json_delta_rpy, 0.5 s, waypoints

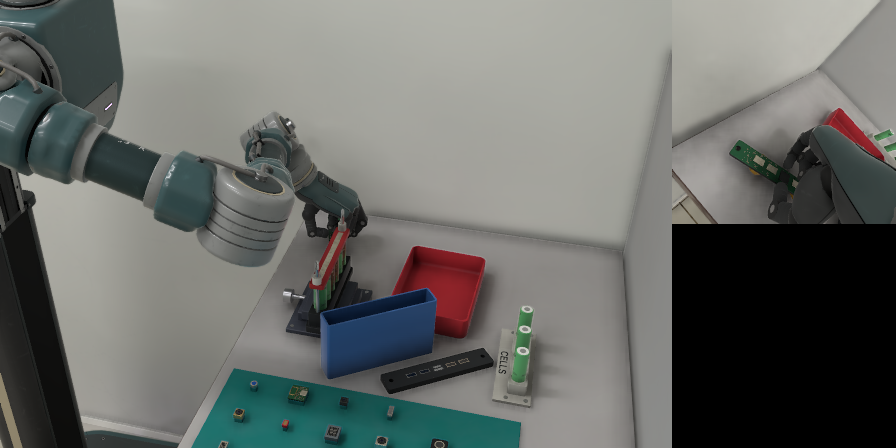R 415 196 814, -1 1 -100, 97 22 -1, 10, tips 18 29 107, 18 63 108, 6 45 62, -10 43 56, -22 42 51. Base. Camera 655 -917 1568, -18 83 -54, 98 21 0

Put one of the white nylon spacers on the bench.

{"arm": {"position": {"x": 0.3, "y": -1.0, "z": 90.0}, "grip": 0.25, "thumb": {"thumb_x": -1.1, "thumb_y": -9.3, "thumb_z": -0.6}, "index": {"index_x": -1.1, "index_y": 10.5, "index_z": -1.0}, "middle": {"middle_x": 0.0, "middle_y": -1.1, "middle_z": 11.4}, "ring": {"ring_x": 0.2, "ring_y": -3.3, "ring_z": 10.1}, "little": {"little_x": 0.4, "little_y": -2.4, "little_z": 8.0}}, "base": {"forward": -0.1, "left": 0.1, "turn_left": 0.0}}
